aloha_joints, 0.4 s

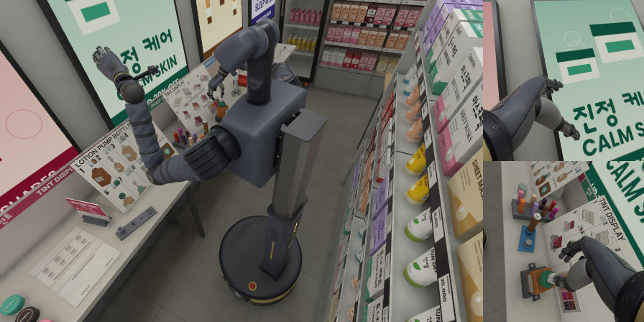R joints 65 57 -62 72 104 -69 -56, 588 -353 997, 1 -3 -100, 46 89 -3, 37, tips 14 19 124, 24 72 125, 6 71 125, -10 40 66, -22 39 60. L joints 47 8 -8 122 12 -66 29, 604 135 1369, 82 -41 -40, -50 -16 -85, 96, tips 15 12 123, 21 -106 124, 4 -106 125, -13 -107 122, -28 -104 102. Torso joints 764. Base. Camera -308 519 1731, 44 -53 -72, -79 -62 -3
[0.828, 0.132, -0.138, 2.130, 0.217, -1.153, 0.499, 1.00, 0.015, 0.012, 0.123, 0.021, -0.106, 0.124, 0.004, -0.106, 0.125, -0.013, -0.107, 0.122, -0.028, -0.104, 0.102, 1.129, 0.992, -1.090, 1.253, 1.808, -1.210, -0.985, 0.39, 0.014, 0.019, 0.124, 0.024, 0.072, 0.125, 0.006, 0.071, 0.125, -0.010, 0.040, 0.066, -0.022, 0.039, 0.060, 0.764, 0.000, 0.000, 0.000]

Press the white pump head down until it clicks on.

[0.835, 0.129, -0.141, 2.116, 0.215, -1.149, 0.498, 1.00, 0.015, 0.012, 0.123, 0.021, -0.106, 0.124, 0.004, -0.106, 0.125, -0.013, -0.107, 0.122, -0.028, -0.104, 0.102, 1.103, 0.986, -1.079, 1.229, 1.840, -1.206, -1.023, 0.21, 0.018, 0.032, 0.124, 0.024, 0.072, 0.125, 0.006, 0.071, 0.125, -0.010, 0.040, 0.066, -0.021, 0.039, 0.059, 0.762, 0.000, 0.000, 0.001]
